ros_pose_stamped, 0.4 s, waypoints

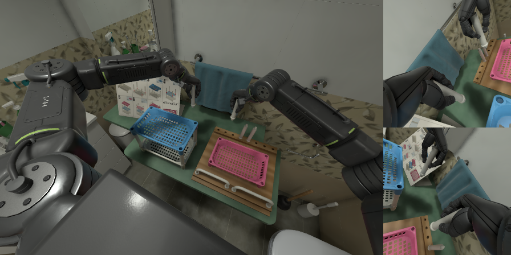R 579 77 297, 0 0 -100, 70 71 0, 11, tips 12 27 104, 20 49 105, 6 51 105, -8 36 47, -18 35 43. L 568 271 299, 1 -1 -100, -90 43 -1, 10, tips 12 -27 104, 21 -49 105, 4 -49 105, -8 -36 47, -18 -35 42. Base. Head 28 52. Camera 121 38 708, 54 29 -79, 47 -88 0
right_pose: {position: {x: 0.5789, y: 0.0769, z: 0.2968}, orientation: {x: 0.381, y: 0.924, z: -0.002, w: 0.000}}
right_gripper: {position: 0.0105}
right_thumb: {thumb_x: 0.0124, thumb_y: 0.0268, thumb_z: 0.1044}
right_index: {index_x: 0.0203, index_y: 0.0487, index_z: 0.1051}
right_middle: {middle_x: 0.0057, middle_y: 0.0511, middle_z: 0.1051}
right_ring: {ring_x: -0.0081, ring_y: 0.0359, ring_z: 0.0467}
right_little: {little_x: -0.0183, little_y: 0.0348, little_z: 0.0425}
left_pose: {position: {x: 0.5676, y: 0.2714, z: 0.2992}, orientation: {x: -0.535, y: 0.845, z: -0.005, w: 0.002}}
left_gripper: {position: 0.0099}
left_thumb: {thumb_x: 0.0122, thumb_y: -0.0269, thumb_z: 0.1041}
left_index: {index_x: 0.0207, index_y: -0.0494, index_z: 0.1052}
left_middle: {middle_x: 0.0044, middle_y: -0.0495, middle_z: 0.1047}
left_ring: {ring_x: -0.0084, ring_y: -0.0360, ring_z: 0.0470}
left_little: {little_x: -0.0183, little_y: -0.0352, little_z: 0.0424}
base: {forward: 0.0000, left: 0.0000, turn_left: 0.000}
head: {pan: 0.495, tilt: 0.902}

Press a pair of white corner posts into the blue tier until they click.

right_pose: {position: {x: 0.5405, y: 0.1489, z: 0.2965}, orientation: {x: 0.318, y: 0.948, z: -0.003, w: -0.001}}
right_gripper: {position: 0.0000}
right_thumb: {thumb_x: 0.0131, thumb_y: 0.0390, thumb_z: 0.1007}
right_index: {index_x: 0.0191, index_y: 0.0440, index_z: 0.1033}
right_middle: {middle_x: 0.0053, middle_y: 0.0441, middle_z: 0.1020}
right_ring: {ring_x: -0.0082, ring_y: 0.0358, ring_z: 0.0467}
right_little: {little_x: -0.0177, little_y: 0.0340, little_z: 0.0433}
left_pose: {position: {x: 0.5263, y: 0.3726, z: 0.2984}, orientation: {x: -0.493, y: 0.870, z: -0.002, w: -0.001}}
left_gripper: {position: 0.0000}
left_thumb: {thumb_x: 0.0142, thumb_y: -0.0415, thumb_z: 0.0992}
left_index: {index_x: 0.0182, index_y: -0.0409, index_z: 0.1023}
left_middle: {middle_x: 0.0049, middle_y: -0.0430, middle_z: 0.1017}
left_ring: {ring_x: -0.0086, ring_y: -0.0362, ring_z: 0.0470}
left_little: {little_x: -0.0178, little_y: -0.0345, little_z: 0.0430}
base: {forward: 0.0000, left: 0.0001, turn_left: 0.000}
